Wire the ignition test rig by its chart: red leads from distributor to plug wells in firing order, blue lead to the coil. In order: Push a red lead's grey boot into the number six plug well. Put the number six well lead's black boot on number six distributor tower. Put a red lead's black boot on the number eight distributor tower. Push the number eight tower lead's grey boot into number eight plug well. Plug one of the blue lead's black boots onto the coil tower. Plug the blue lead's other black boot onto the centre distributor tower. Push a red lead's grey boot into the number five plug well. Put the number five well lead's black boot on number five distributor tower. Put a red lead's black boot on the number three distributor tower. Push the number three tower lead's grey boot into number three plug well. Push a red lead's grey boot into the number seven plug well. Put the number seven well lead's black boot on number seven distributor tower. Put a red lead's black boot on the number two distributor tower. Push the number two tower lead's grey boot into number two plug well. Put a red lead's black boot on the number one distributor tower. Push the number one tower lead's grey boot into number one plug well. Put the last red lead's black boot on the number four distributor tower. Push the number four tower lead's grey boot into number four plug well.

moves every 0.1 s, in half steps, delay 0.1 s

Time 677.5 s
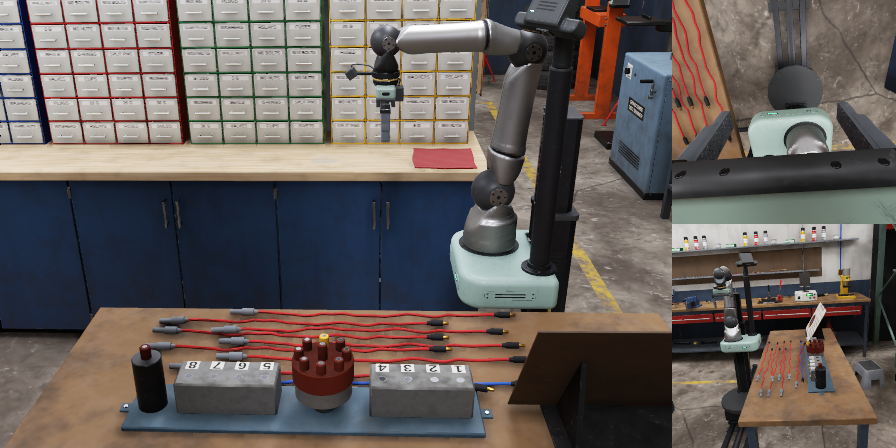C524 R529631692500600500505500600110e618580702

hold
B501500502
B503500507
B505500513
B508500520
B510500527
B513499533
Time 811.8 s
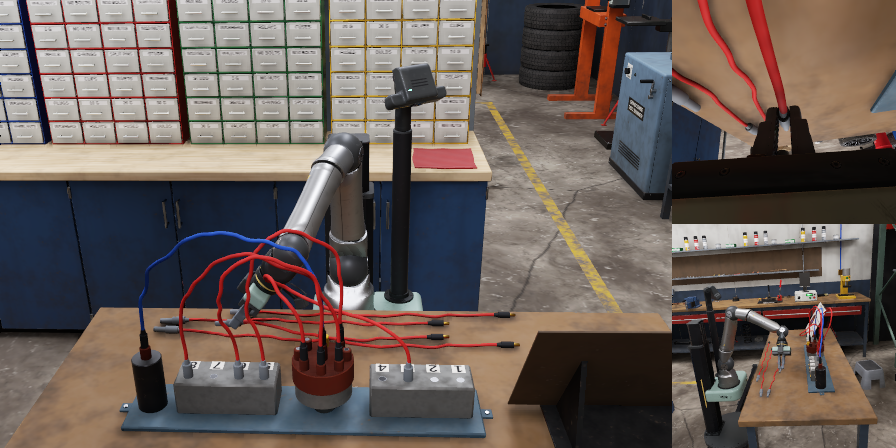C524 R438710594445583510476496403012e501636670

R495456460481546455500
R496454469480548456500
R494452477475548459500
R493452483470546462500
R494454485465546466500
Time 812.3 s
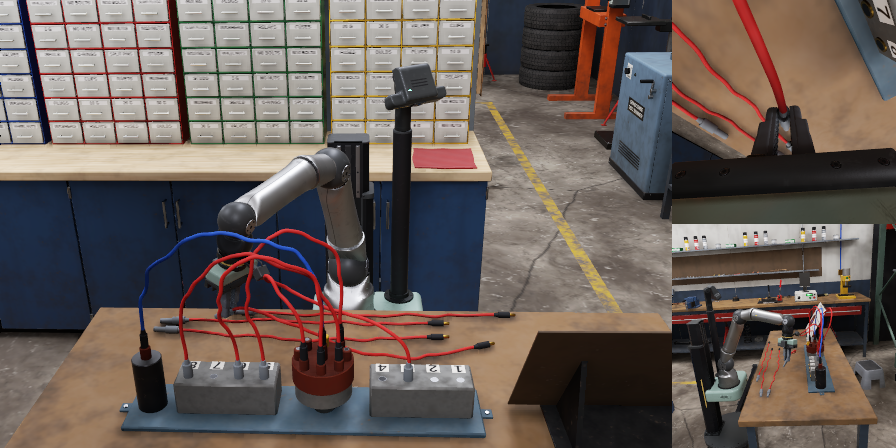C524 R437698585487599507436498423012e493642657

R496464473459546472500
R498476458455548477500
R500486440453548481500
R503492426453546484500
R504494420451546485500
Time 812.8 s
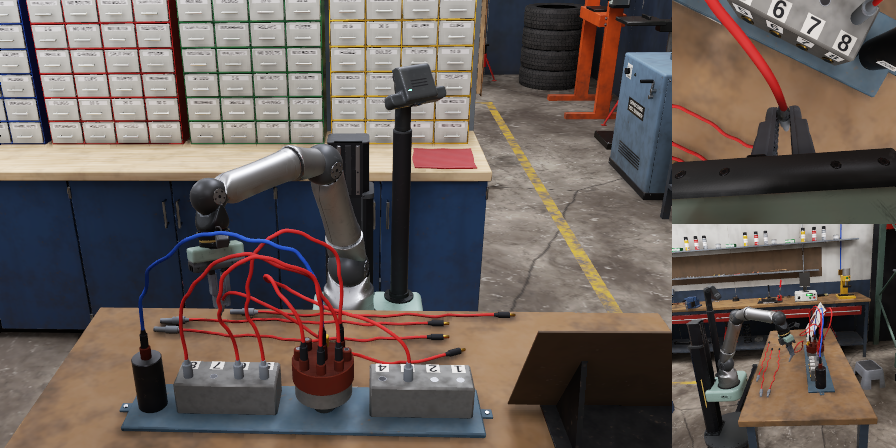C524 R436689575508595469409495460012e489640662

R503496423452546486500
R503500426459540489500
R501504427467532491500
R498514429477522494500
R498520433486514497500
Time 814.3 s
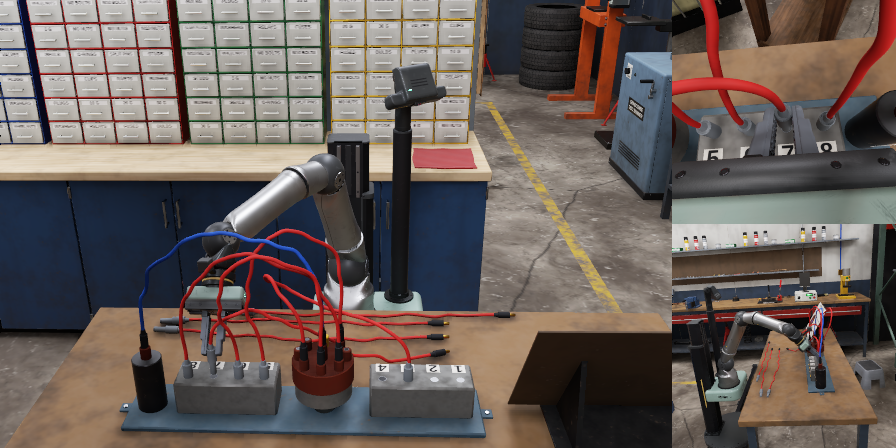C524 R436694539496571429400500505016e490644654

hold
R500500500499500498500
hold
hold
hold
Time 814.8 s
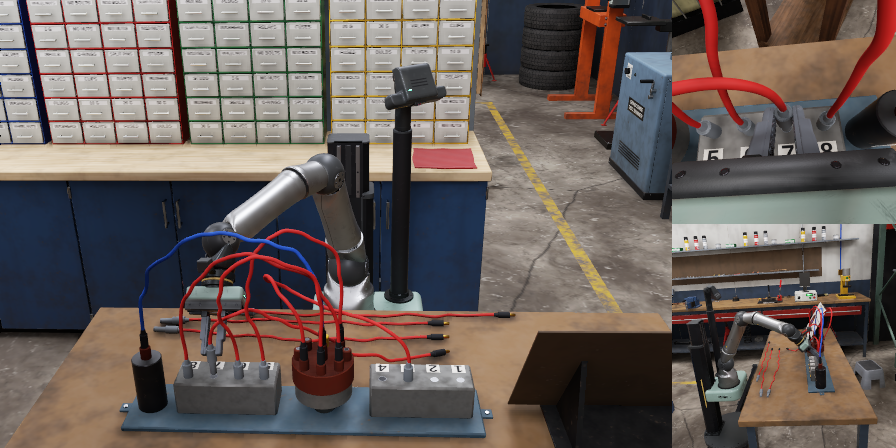C524 R436694539497570429400501505017e490644654

hold
hold
hold
hold
hold
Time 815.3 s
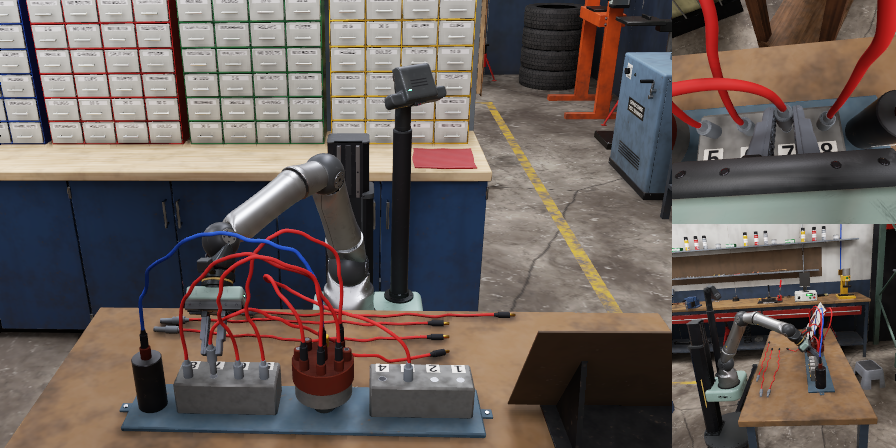C524 R436694539497570429400501505017e490644654

R499500498498500501500
R499502498
R499506498497500499500
R500508500
R500516500
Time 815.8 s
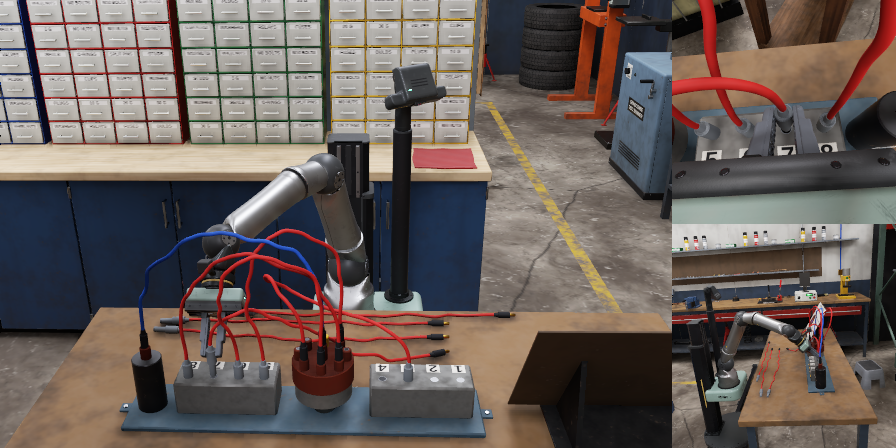C524 R436695538497569428400500505017e490644654

R500522500
R498516501
hold
hold
hold
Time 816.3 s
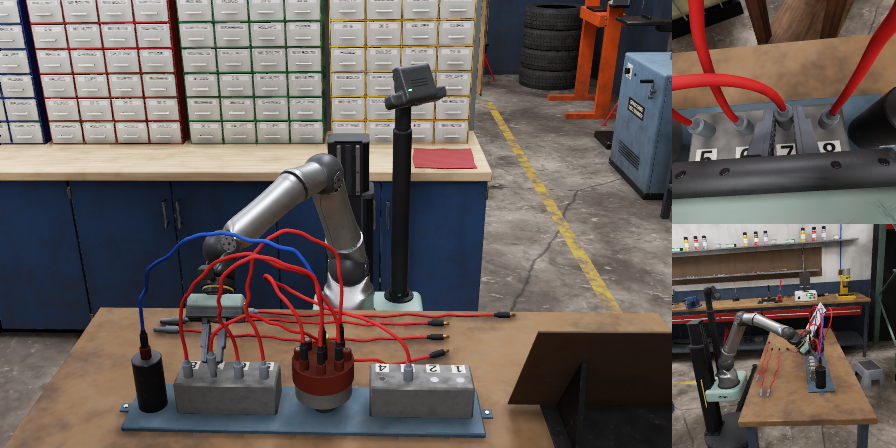C524 R436698538497569428400501505017e489644654

R500514500
R500526500
R500532500
R500530500
R499536498504500499500
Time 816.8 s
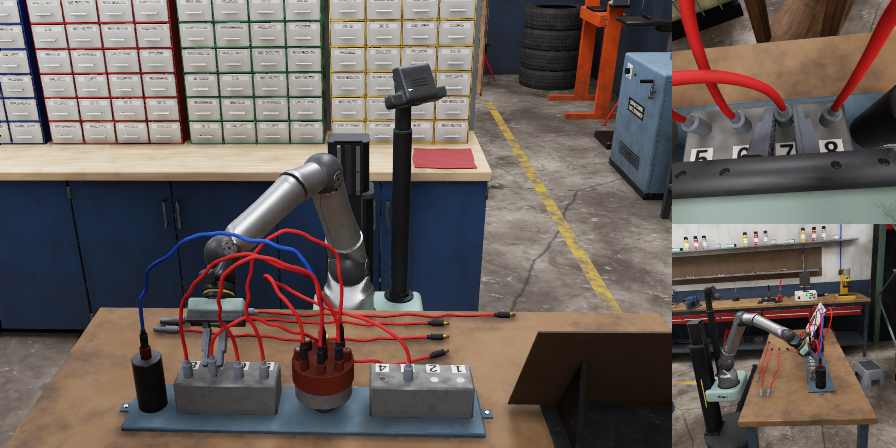C524 R436701538497568427400500505017e489644654

R499536498
hold
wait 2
R500516500
R502508499
R502500499
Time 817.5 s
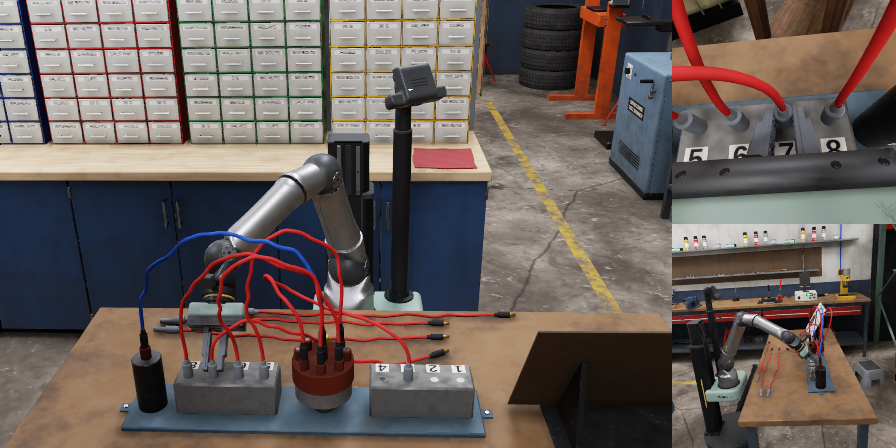C524 R436703538497568427400501505017e488644654

R500496500
R500494500
hold
hold
R500500500
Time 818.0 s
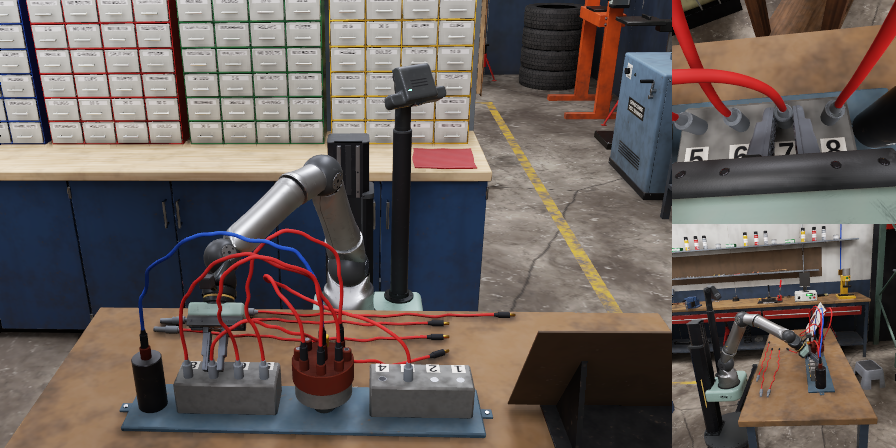C524 R436703538497570428400501505018e489644653

hold
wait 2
R500500500500500500510
R500500500500500500508
hold
hold
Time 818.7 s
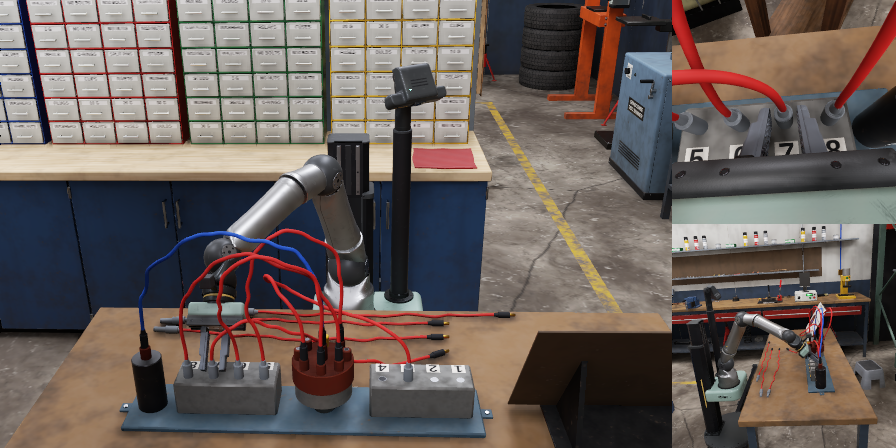C524 R436703538497570428400500505026e489644653

R501498504
R502488511
R502476521
R502466532
R503458547
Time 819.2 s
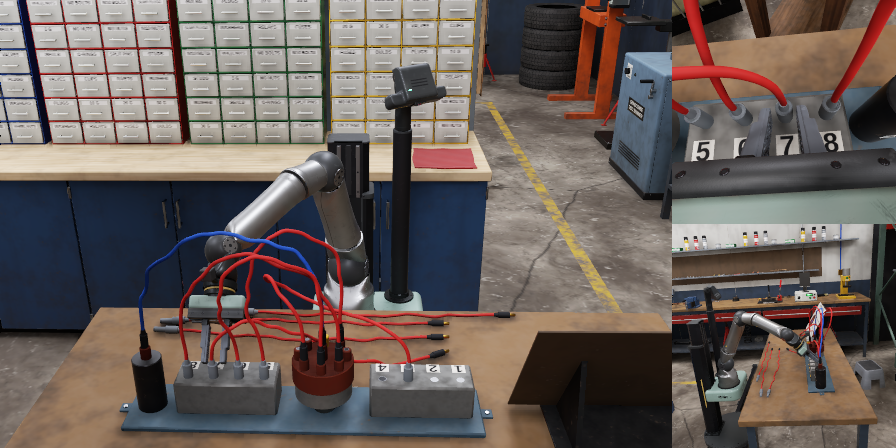C524 R436699542497570428400500505026e490643656

R504452563
R504454577
R504460591
R507470599
R517482600505502497500
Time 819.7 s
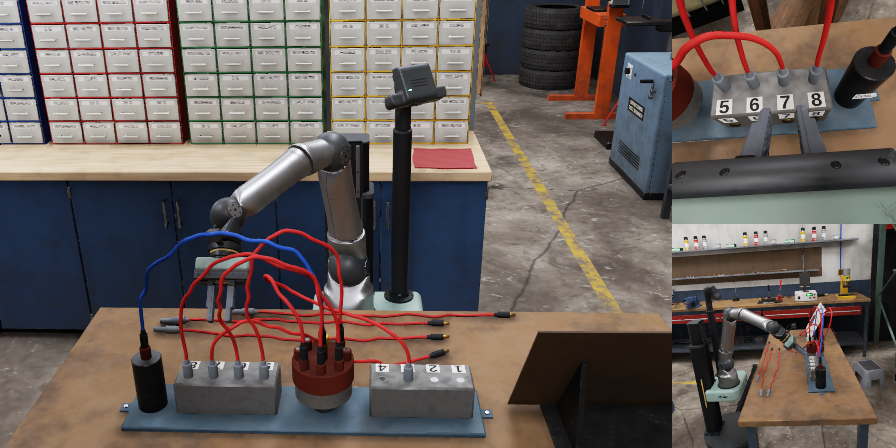C524 R437687562496569428400500505026e494636673

R531494588512506492496
R548504564518510488500
R570516539526516482500
R589528517536520478500
R602534504543524474500
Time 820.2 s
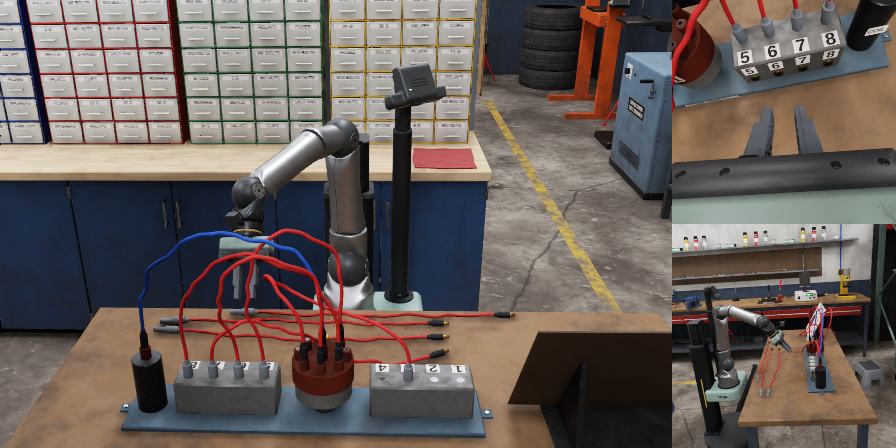C524 R450688580498580440402510516022e500632691

R604534497543524471500
R604532497541524472500
R607532498541524472500
R609532496541524472500
R607530498541524472500
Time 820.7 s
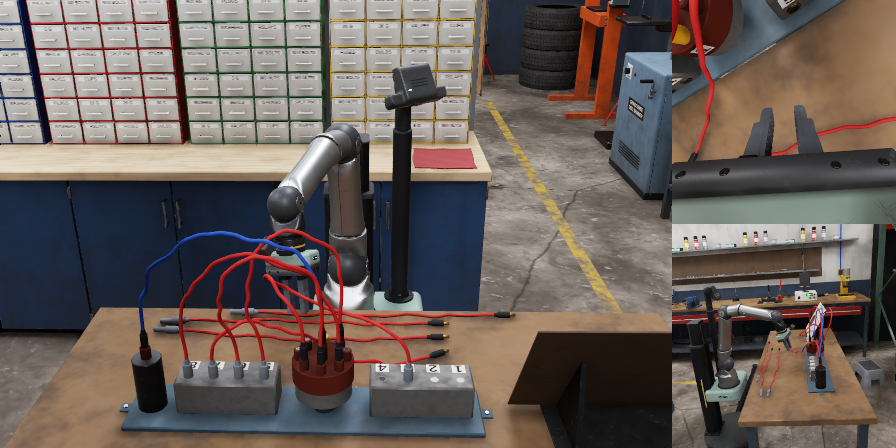C524 R479697580511596475413522544022e501633683

R607528498541524472500
R610528498541524472500
R610528498541524472500
R609526496541524472500
R609524496540524470500
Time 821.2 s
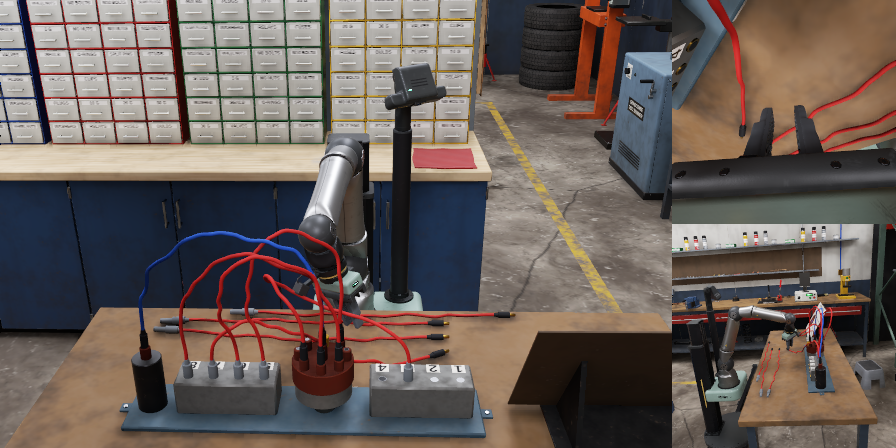C524 R509704580534594508432519571022e502637666

R608524495540526470500
R605522494540524473500
R590518494535520476500
R573514497525516480500
R551510497517512486500
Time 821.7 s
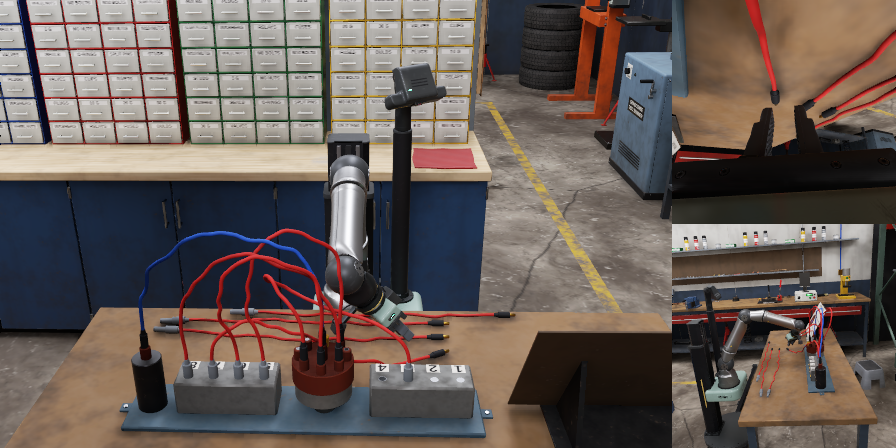C524 R536710579559576529453503588022e505644651

R529506497510508490500
R512502499
hold
R500500500500500500500
hold
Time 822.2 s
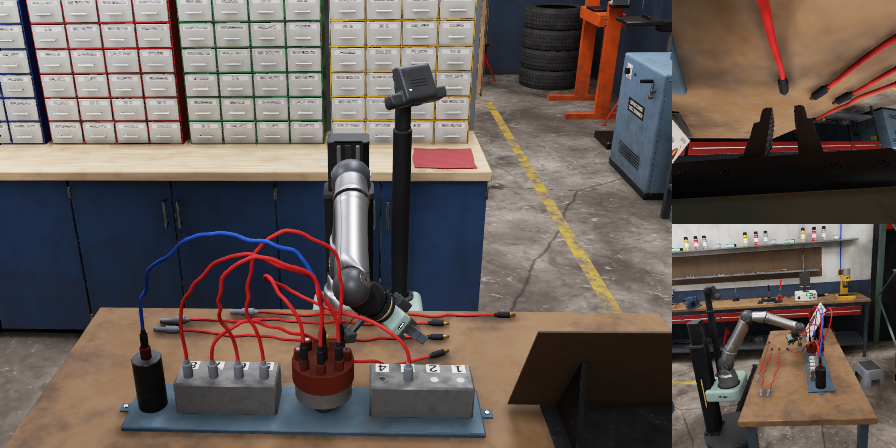C524 R542711579564570531457500590022e506646648

R503502501
R508508504
R518518509
R530530516
R538538517
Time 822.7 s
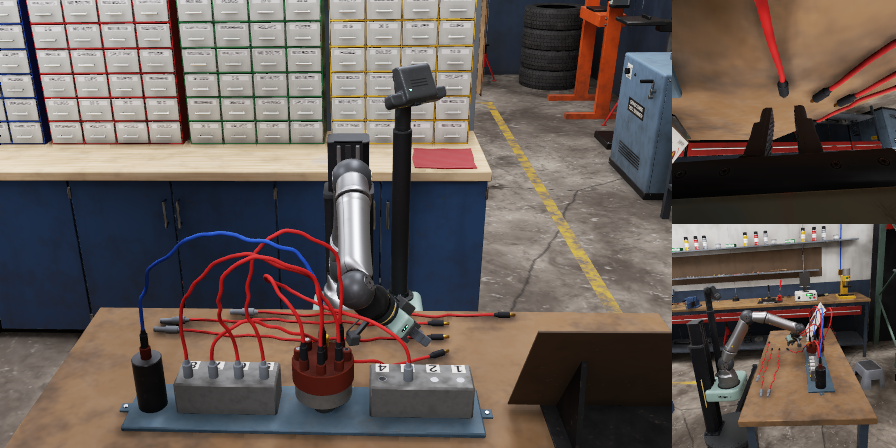C524 R545714580564570531457500590022e507645648

R538542517
R529540514499502503500
R519534511
R512528507500500500500
R504518502
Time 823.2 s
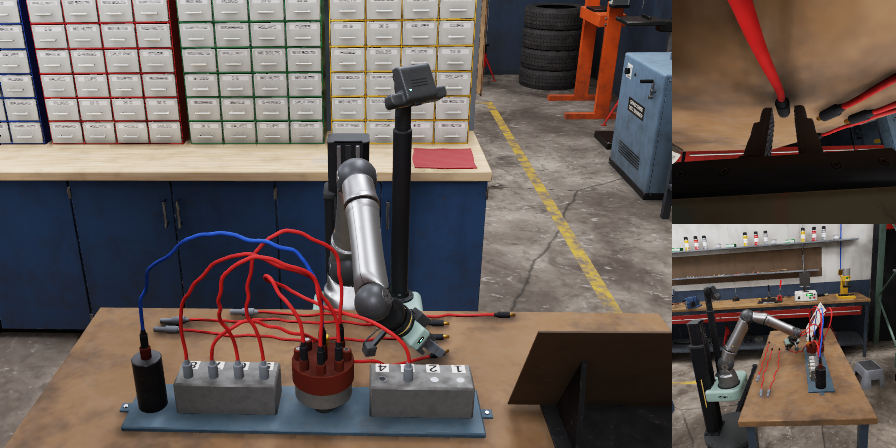C524 R553724584564571530458500591022e509645649

R500510500
hold
hold
R500504500500500500479
hold
hold
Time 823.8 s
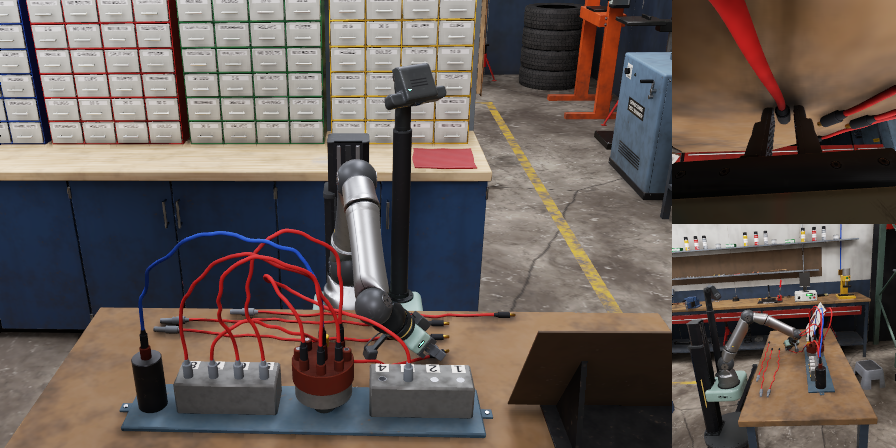C524 R553726584564570531457500590014e509646648

hold
hold
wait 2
R500496500
R500486500
R497470499498498501500
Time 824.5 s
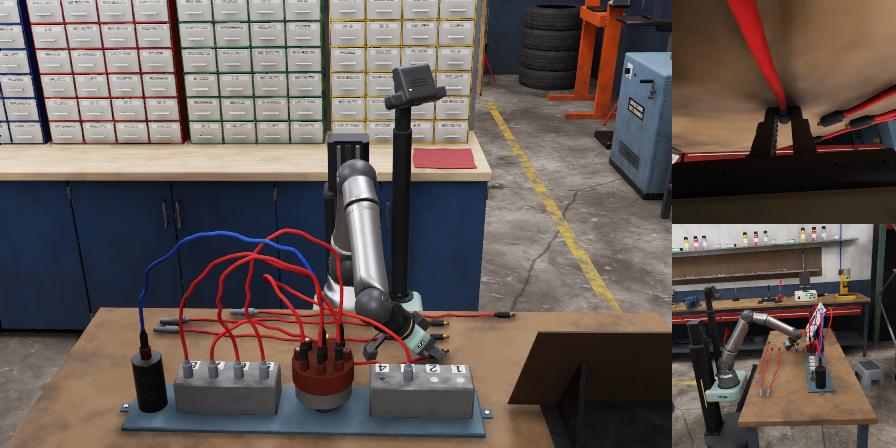C524 R553726584564570531457500590014e509646648

R491456504496496505500
R476446511492492510500
R459438518485486517500
R434438528480476528500
R417438534473470535500
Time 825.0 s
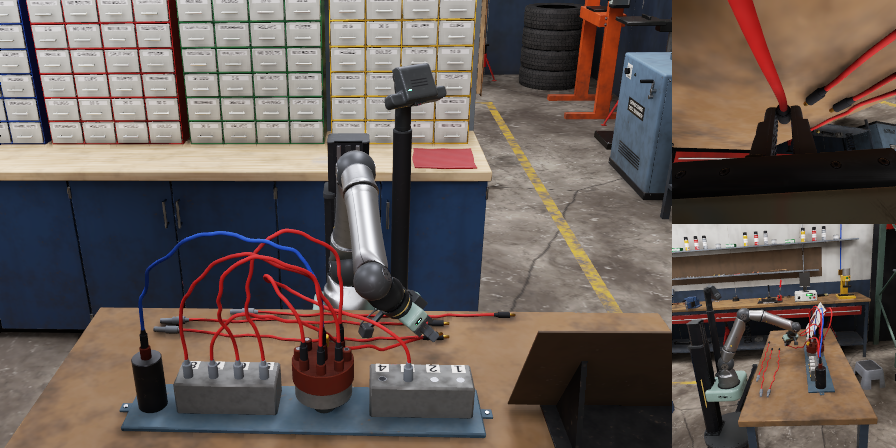C524 R548714586556577529452502587014e509642656

R407440537469466540500
R400440538466464542500
R400440524465464541500
R404438505463466537500
R407438476458466534500
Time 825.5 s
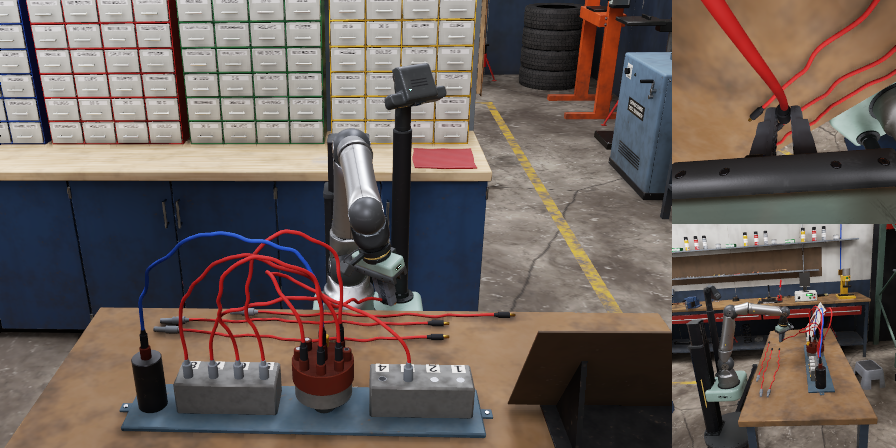C524 R523697595518597514426504567014e507634677

R411436454453466530500
R415438432450466526500
R419438420450466522500
R422436413447466519500
R424434413447466519500
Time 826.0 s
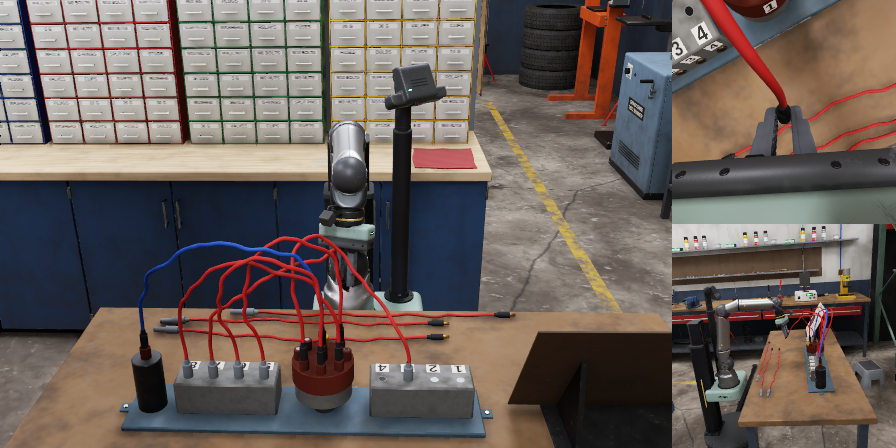C524 R499680581494596472408505538014e504633688

R429440413450468519500
R437448410455472516500
R450464408465478512500
R464482408475484510500
R480508417486492505500
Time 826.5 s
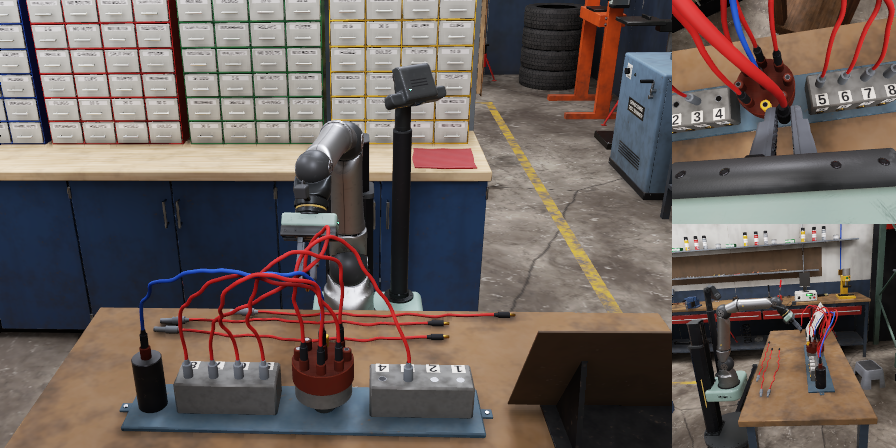C524 R481665558494575434400500509014e503633684

R491528429
R496546447
R497558463
R499556477
R500550483
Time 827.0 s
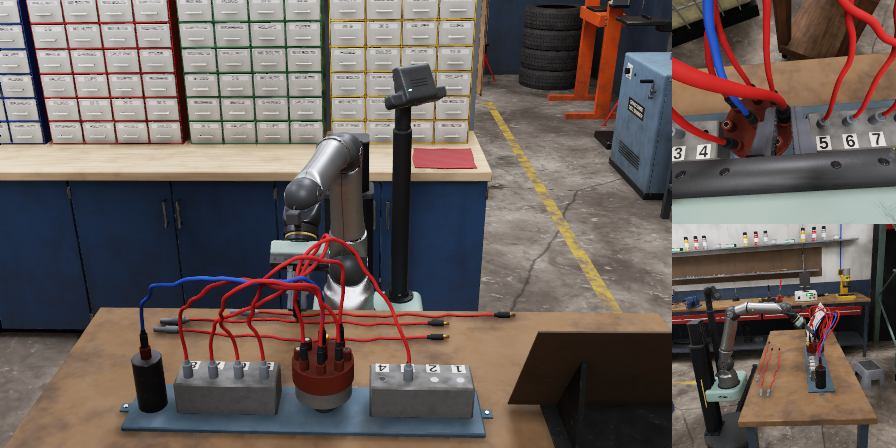C524 R478673541495571429400499506014e502636670

R502536492
R501526494500500500500
hold
hold
hold
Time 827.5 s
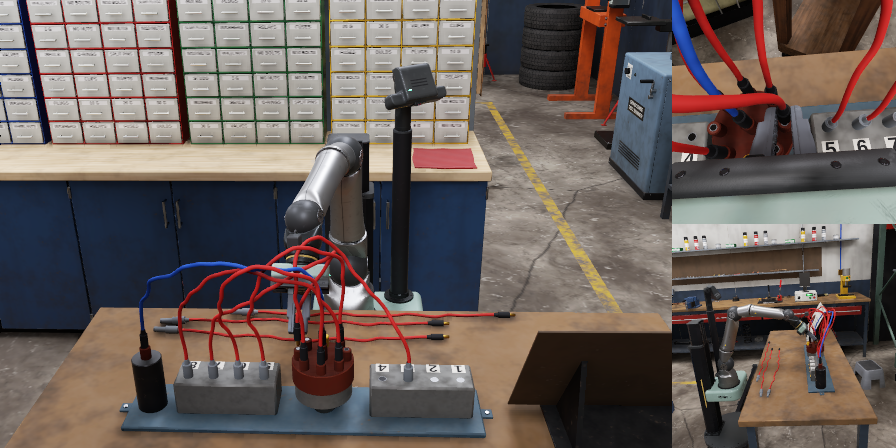C524 R478682538495570429400499506014e502637668

R500500500
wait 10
R500506500497500499500
R500512500
R500518500
R500522500
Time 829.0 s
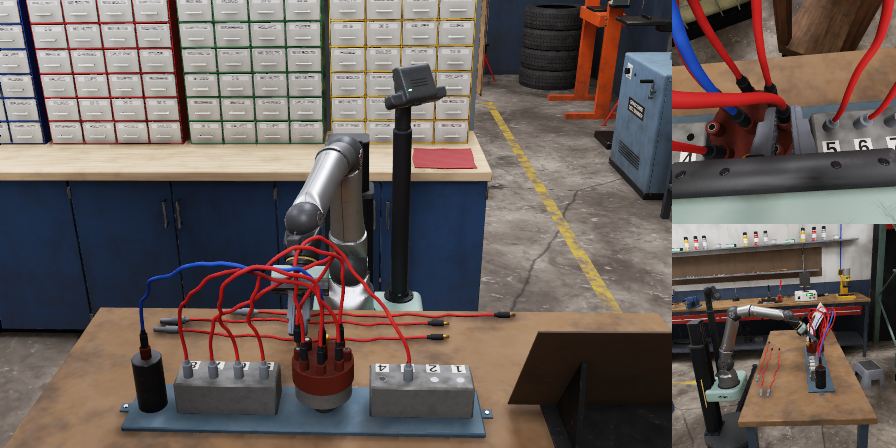C524 R478683538495570428400499506014e502637668

R500524500
R498528501
R500526500
R500530500
R500528500
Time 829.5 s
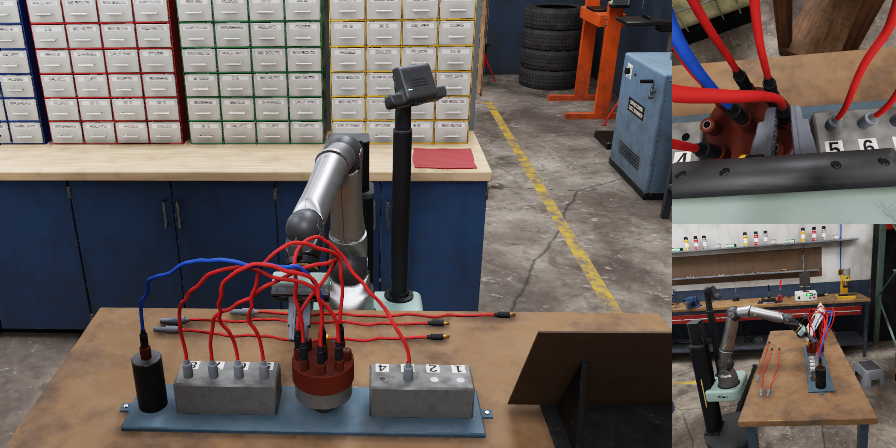C524 R478687538495568427400499506014e502636668

hold
hold
hold
hold
R500516500
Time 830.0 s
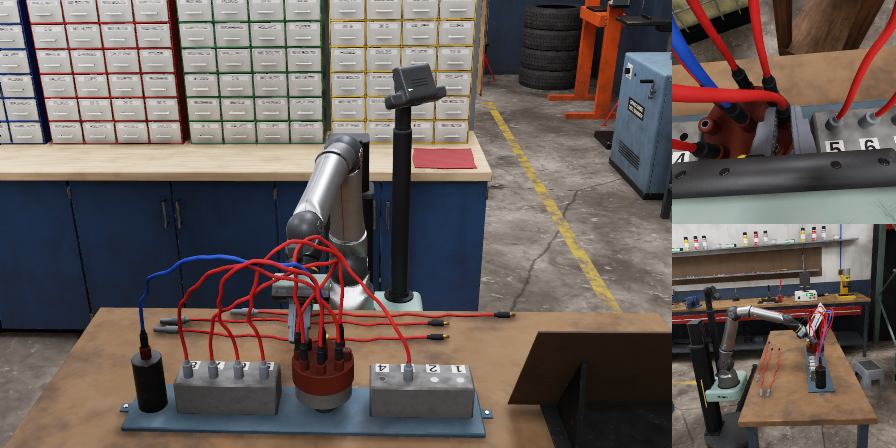C524 R478687538495567426400499506014e502636668

R500508500
R500502500
R500496500
hold
hold
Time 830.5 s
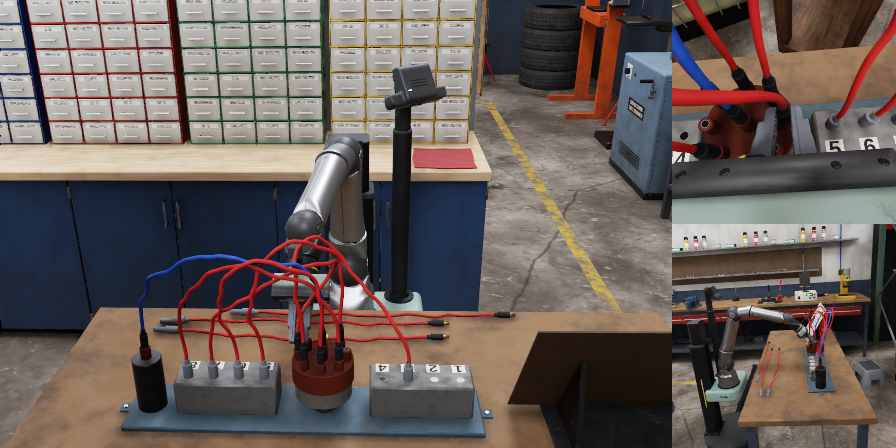C524 R478687538495570428400499506014e502637668

hold
R501496502497500499510
R501496502497500499507
R500500500500500500500
hold
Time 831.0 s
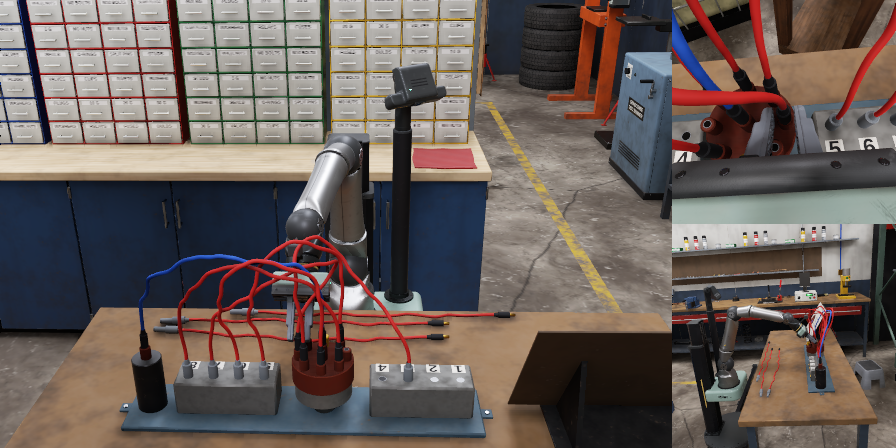C524 R478686538495569428400499506021e502637668

R501496504
R501490512
R501478523
R503466537
R503454554
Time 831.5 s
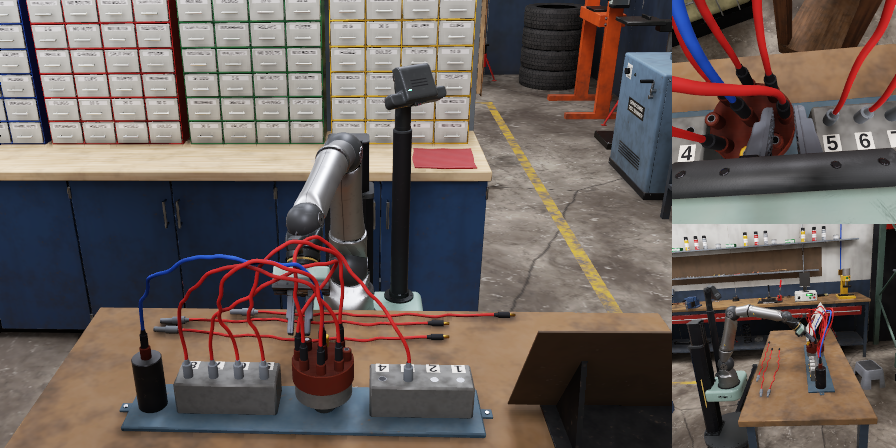C524 R478683541495569428400499506021e502636671

R503450568
R507454585
R507462596
R511476601505502497500
R517490600509506492500
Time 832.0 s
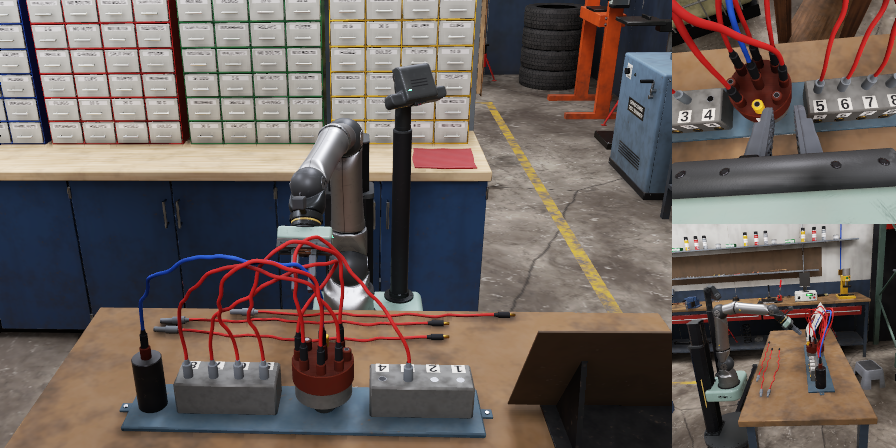C524 R480671564495569428400499506021e503632692

R528508585516514484500
R542526566525522476500
R553542546531530467500
R560548535536536461500
R565554528540536459500
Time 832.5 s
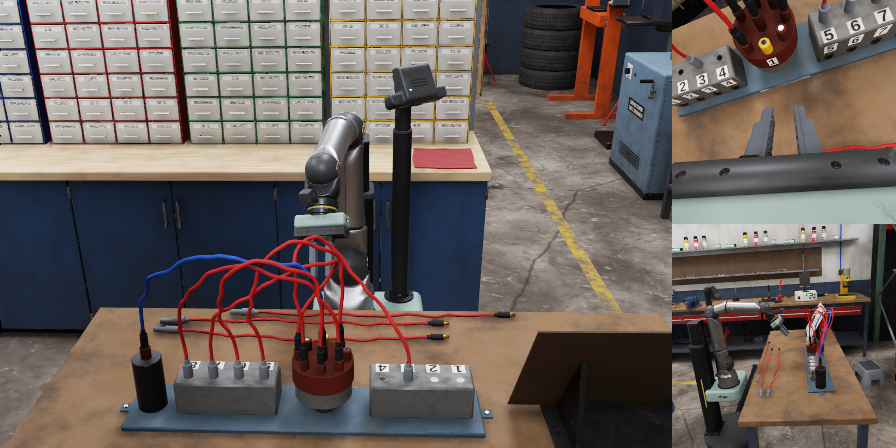C524 R490677583499583444405517527021e504633706

R570554525540536459500
R570552525540538459500
R570552525540538459500
R571550527539538457500
R573550526539536457500
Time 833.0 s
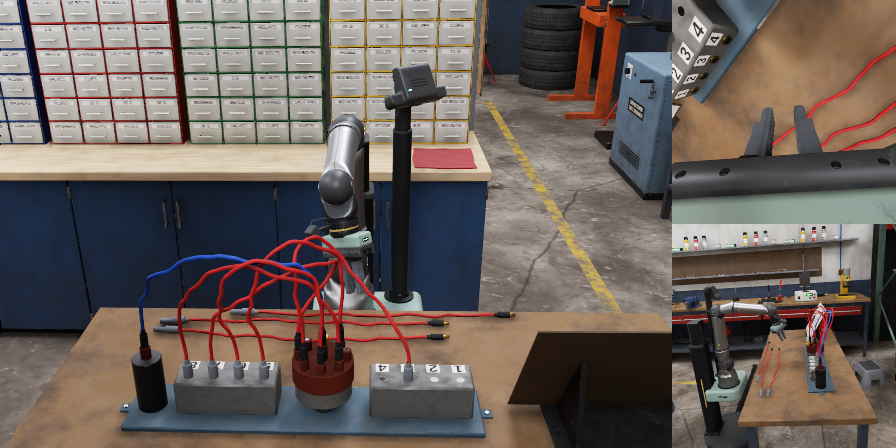C524 R509691590520595474433532567021e505632697

R572548524539536457500
R572546524539538457500
R570544525539538457500
R571544522539536457500
R566540518536534461500
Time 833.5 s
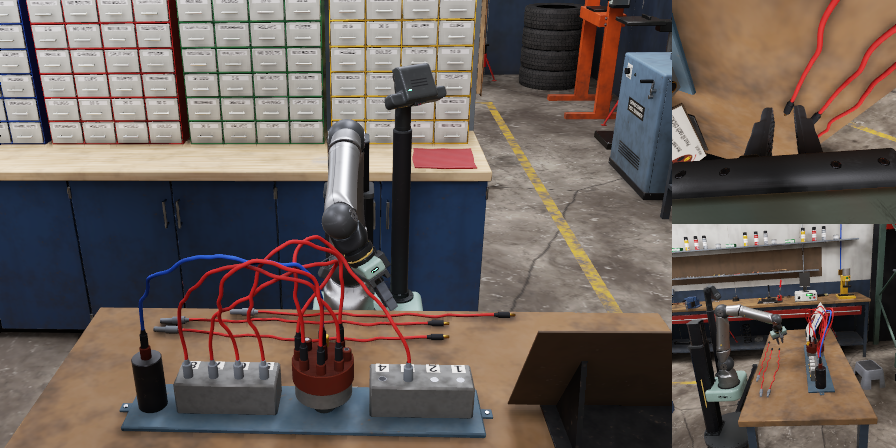C524 R529704597552586495474521594021e504633689

R557534517531532467500
R543526514524524474500
R530518509515516480500
R517510503509510489500
R506504501
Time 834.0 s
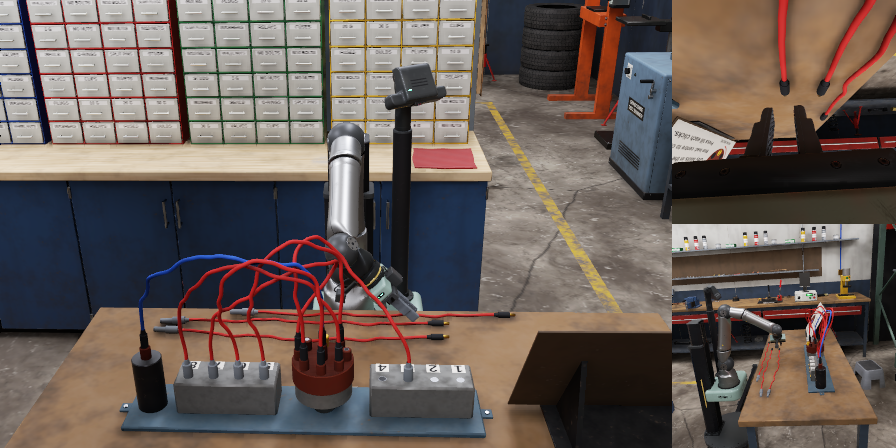C524 R542711601571570500500501600021e504633684

hold
hold
R507506500
R518514502
R533526502
R542536501
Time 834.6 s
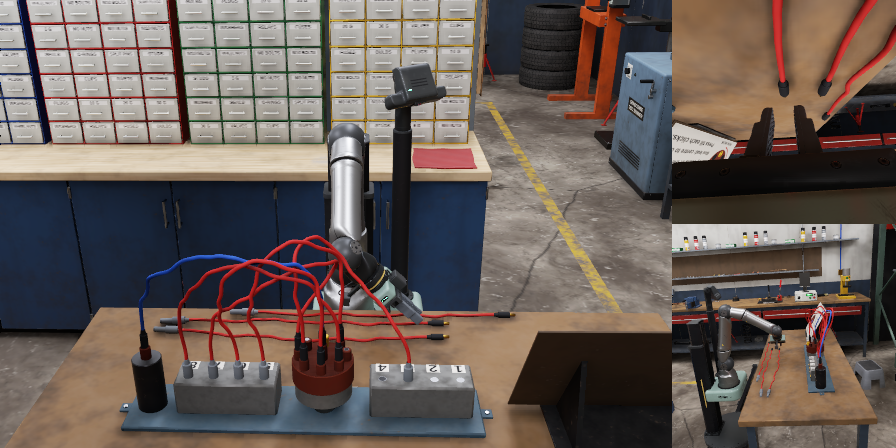C524 R545714601571570499501500600021e504633683

R543542500
R539540500498500501500
R527536501
R514530500
R507520500
